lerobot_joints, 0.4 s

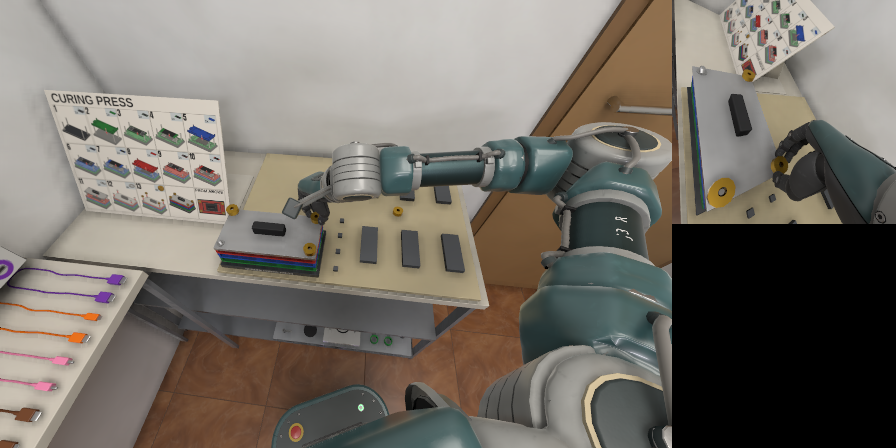R joints 84 55 -94 127 50 -65 62, 482 -89 109, 0 0 -100, 95 32 0, 18, tips 13 30 124, 24 63 125, 6 63 125, -10 41 57, -22 41 52. Torso joints 604. Base. Head -17 53. Camera 123 -25 567, 57 -17 -80, -29 -96 0
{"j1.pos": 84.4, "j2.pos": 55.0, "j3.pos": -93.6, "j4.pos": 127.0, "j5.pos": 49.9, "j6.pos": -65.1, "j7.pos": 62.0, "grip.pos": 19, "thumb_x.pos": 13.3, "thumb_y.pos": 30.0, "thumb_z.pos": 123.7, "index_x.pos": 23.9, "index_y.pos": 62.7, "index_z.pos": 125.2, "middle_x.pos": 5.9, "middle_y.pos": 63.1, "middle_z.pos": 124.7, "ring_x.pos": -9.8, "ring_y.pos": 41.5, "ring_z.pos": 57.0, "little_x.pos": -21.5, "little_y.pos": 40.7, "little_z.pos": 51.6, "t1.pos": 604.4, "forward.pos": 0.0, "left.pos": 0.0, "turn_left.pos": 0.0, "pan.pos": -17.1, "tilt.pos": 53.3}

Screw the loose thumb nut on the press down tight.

{"j1.pos": 84.1, "j2.pos": 53.5, "j3.pos": -93.1, "j4.pos": 127.6, "j5.pos": 48.0, "j6.pos": -70.2, "j7.pos": 68.7, "grip.pos": 3, "thumb_x.pos": 19.7, "thumb_y.pos": 58.6, "thumb_z.pos": 111.9, "index_x.pos": 21.1, "index_y.pos": 48.7, "index_z.pos": 120.3, "middle_x.pos": 5.5, "middle_y.pos": 49.2, "middle_z.pos": 118.9, "ring_x.pos": -10.6, "ring_y.pos": 42.1, "ring_z.pos": 56.5, "little_x.pos": -21.1, "little_y.pos": 40.6, "little_z.pos": 51.5, "t1.pos": 604.5, "forward.pos": 0.0, "left.pos": 0.1, "turn_left.pos": 0.0, "pan.pos": -17.0, "tilt.pos": 53.3}
